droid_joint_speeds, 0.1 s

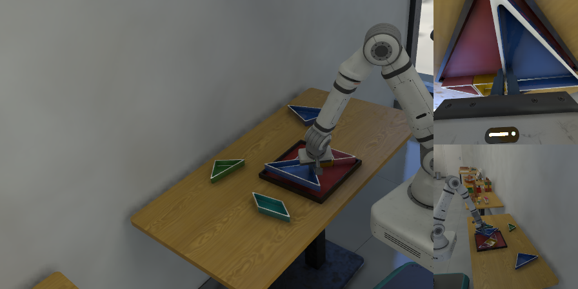R joints -35 22 134 -64 28 128, 449 155 65, 37 -25 -89, 57 82 1, 5. Torso joints 412. Base. Camera -555 1165 1127, 72 -44 -54, -59 -80 -14

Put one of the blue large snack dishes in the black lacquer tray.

[0.00, 0.21, -0.01, -0.36, -0.07, 0.40, 1.00, 0.000, 0.000, 0.000, 0.00]
